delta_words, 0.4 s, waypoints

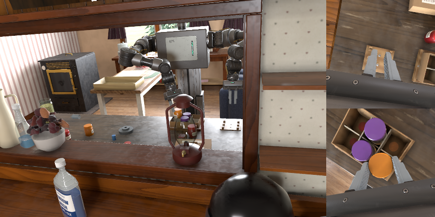R 25 654 1611, 19 92 -35, -89 1 -46, 48. L 338 583 1467, -13 90 -42, -96 0 29, 16. Camera 753, -4 37 93, 100 10 0

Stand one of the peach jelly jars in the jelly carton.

R down 28 tipaway 0 close 12 L left 1
